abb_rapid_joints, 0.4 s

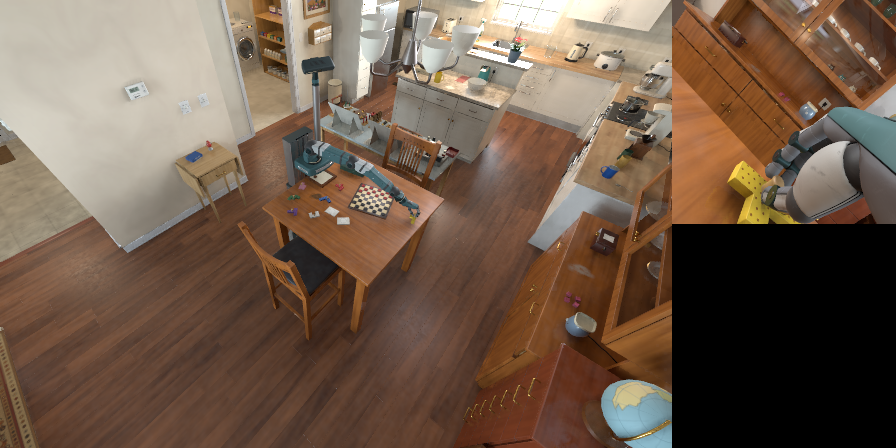R joints -12 84 32 6 0, 896 196 43, 35 7 -93, 91 20 36, 7, tips 16 36 124, 24 58 125, 7 58 125. Torso joints 831. Base. Camera 1408 -1220 1535, -44 49 -76, 73 68 1
MoveAbsJ [-12.2,83.6,31.8,6.3,-0.2], vmax, fine, tool0;
g_MoveTo 6.6;
Set_thumb [15.5,36.2,124.0];
Set_index [24.3,57.6,125.1];
Set_middle [6.6,58.0,124.9];
Set_torso [831.0];
Set_base [0.0,0.0,0.0];

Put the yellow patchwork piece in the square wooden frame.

MoveAbsJ [-8.9,65.0,59.9,-3.0,0.0], vmax, fine, tool0;
g_MoveTo 0.0;
Set_thumb [15.4,40.8,122.5];
Set_index [23.3,55.1,124.3];
Set_middle [6.5,55.4,123.7];
